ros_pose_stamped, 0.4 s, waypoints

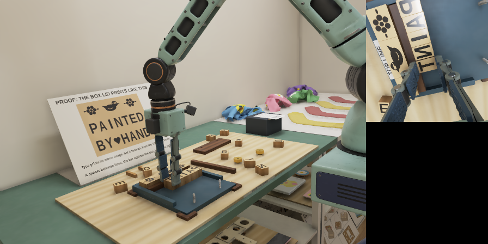R 454 226 58, 0 0 -100, -100 0 0, 33. Base. Camera -134 728 379, 70 -68 -22, -71 -70 -8
pose: {position: {x: 0.4540, y: 0.2262, z: 0.0581}, orientation: {x: -0.707, y: 0.707, z: 0.000, w: 0.001}}
gripper: {position: 0.0329}
base: {forward: 0.0000, left: 0.0000, turn_left: 0.000}

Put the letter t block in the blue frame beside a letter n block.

pose: {position: {x: 0.4540, y: 0.2262, z: 0.0581}, orientation: {x: -0.707, y: 0.707, z: 0.000, w: 0.002}}
gripper: {position: 0.0431}
base: {forward: 0.0001, left: 0.0000, turn_left: 0.000}
